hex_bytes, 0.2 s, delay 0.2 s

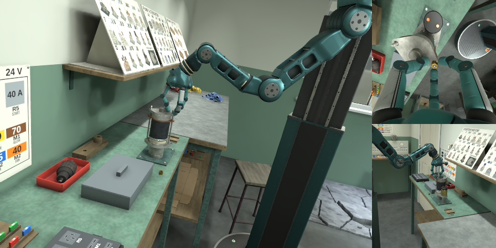R -3 247 916, -4 100 1, 98 4 -18, 23, tips 0 -20 152, 17 10 152, -17 10 152. Base. Camera 462, 6 31 95, 98 -18 0

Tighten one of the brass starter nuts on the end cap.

8058057FE800800800E3B8008418007C67E18038367E37FE800800800
